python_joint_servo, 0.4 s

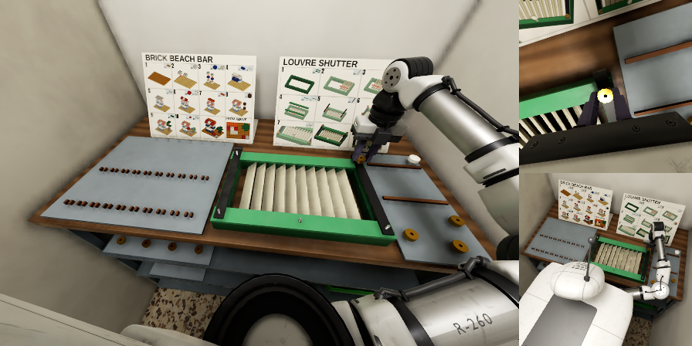R joints 71 104 -75 94 105 -103 -158, 712 -192 893, 1 -1 -100, 8 -100 1, 25. Torso joints 447. Base. Camera 248 18 1240, 68 16 -72, 22 -97 0
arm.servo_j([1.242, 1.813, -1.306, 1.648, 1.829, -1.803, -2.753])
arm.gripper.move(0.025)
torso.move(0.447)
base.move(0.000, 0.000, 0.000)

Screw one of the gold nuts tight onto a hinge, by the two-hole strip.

arm.servo_j([1.250, 1.848, -1.341, 1.644, 1.864, -1.768, -2.375])
arm.gripper.move(0.016)
